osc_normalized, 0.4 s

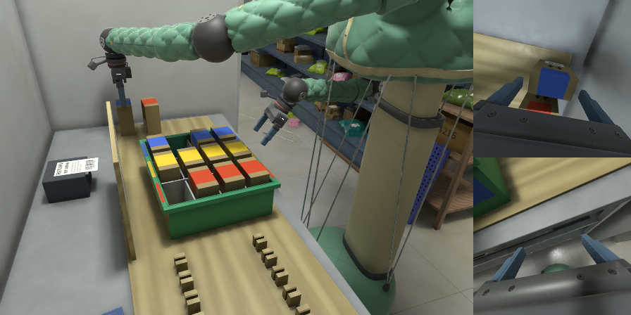R 382 -99 37, 57 0 -82, 0 -100 0, 110. L 887 -260 149, 0 1 -100, 16 -99 -1, 109. Base. Camera 681 1011 597, -16 -85 -50, -98 17 2

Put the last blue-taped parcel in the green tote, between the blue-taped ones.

[0.000, 0.000, 0.000, 0.000, 0.000, 0.000, -1.00, 0.000, 0.002, -0.121, 0.000, 0.000, 0.000, -0.99, 0.000, 0.000, 0.000]
